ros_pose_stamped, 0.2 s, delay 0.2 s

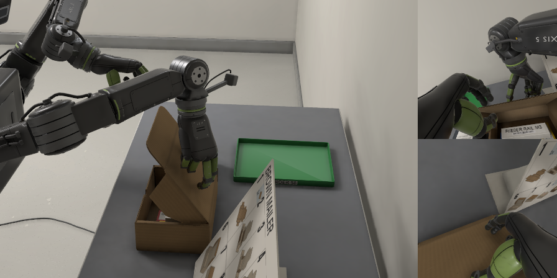R 560 -91 1013, -28 38 -88, 50 -72 -47, 80, tips 14 0 124, 24 95 125, 6 95 125, -10 40 66, -22 39 60. L 432 -28 1130, 44 -23 -87, -89 -26 -38, 21, tips 16 -30 123, 24 -67 124, 6 -67 124, -10 -40 64, -21 -39 58. Base. Camera 680 -1327 1723, -6 89 -46, 100 8 1
right_pose: {position: {x: 0.5597, y: -0.0914, z: 1.0134}, orientation: {x: -0.925, y: -0.291, z: 0.077, w: 0.231}}
right_gripper: {position: 0.0799}
right_thumb: {thumb_x: 0.0144, thumb_y: -0.0002, thumb_z: 0.1240}
right_index: {index_x: 0.0238, index_y: 0.0947, index_z: 0.1254}
right_middle: {middle_x: 0.0060, middle_y: 0.0949, middle_z: 0.1255}
right_ring: {ring_x: -0.0101, ring_y: 0.0402, ring_z: 0.0659}
right_little: {little_x: -0.0215, little_y: 0.0390, little_z: 0.0597}
left_pose: {position: {x: 0.4324, y: -0.0276, z: 1.1299}, orientation: {x: -0.753, y: 0.606, z: -0.251, w: 0.051}}
left_gripper: {position: 0.0214}
left_thumb: {thumb_x: 0.0156, thumb_y: -0.0305, thumb_z: 0.1230}
left_index: {index_x: 0.0235, index_y: -0.0672, index_z: 0.1243}
left_middle: {middle_x: 0.0061, middle_y: -0.0665, middle_z: 0.1243}
left_ring: {ring_x: -0.0098, ring_y: -0.0403, ring_z: 0.0643}
left_little: {little_x: -0.0209, little_y: -0.0394, little_z: 0.0582}
base: {forward: 0.0000, left: 0.0000, turn_left: 0.000}

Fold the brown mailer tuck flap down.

right_pose: {position: {x: 0.5593, y: -0.0918, z: 1.0133}, orientation: {x: -0.925, y: -0.291, z: 0.077, w: 0.230}}
right_gripper: {position: 0.0808}
right_thumb: {thumb_x: 0.0133, thumb_y: -0.0006, thumb_z: 0.1250}
right_index: {index_x: 0.0236, index_y: 0.0951, index_z: 0.1253}
right_middle: {middle_x: 0.0060, middle_y: 0.0956, middle_z: 0.1249}
right_little: {little_x: -0.0212, little_y: 0.0391, little_z: 0.0593}
left_pose: {position: {x: 0.4476, y: -0.0974, z: 1.1330}, orientation: {x: -0.668, y: 0.697, z: -0.241, w: 0.094}}
left_gripper: {position: 0.0280}
left_thumb: {thumb_x: 0.0152, thumb_y: -0.0252, thumb_z: 0.1240}
left_index: {index_x: 0.0235, index_y: -0.0683, index_z: 0.1252}
left_middle: {middle_x: 0.0061, middle_y: -0.0684, middle_z: 0.1257}
left_ring: {ring_x: -0.0098, ring_y: -0.0403, ring_z: 0.0666}
left_little: {little_x: -0.0208, little_y: -0.0389, little_z: 0.0598}
base: {forward: 0.0000, left: 0.0001, turn_left: 0.000}
